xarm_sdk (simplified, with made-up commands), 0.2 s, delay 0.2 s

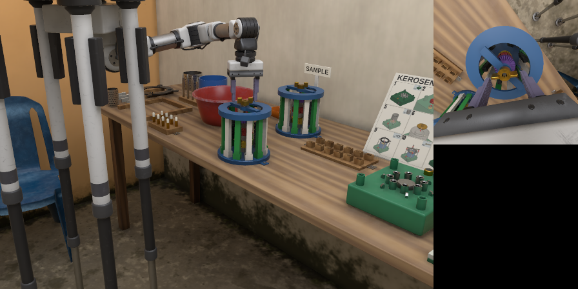R 255 -478 204, -1 0 -100, -40 92 1, 62. Base. Camera -1099 -748 558, 90 24 -35, 26 -97 0
arm.set_servo_cartesian([255.0, -477.6, 203.7, 179.7, -0.4, -156.6])
arm.set_gripper_position(479)
base.move(0.0, 0.0, 0.0)

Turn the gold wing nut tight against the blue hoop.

arm.set_servo_cartesian([284.6, -513.5, 209.8, 179.2, -0.4, -149.8])
base.move(-0.1, -0.1, 0.0)
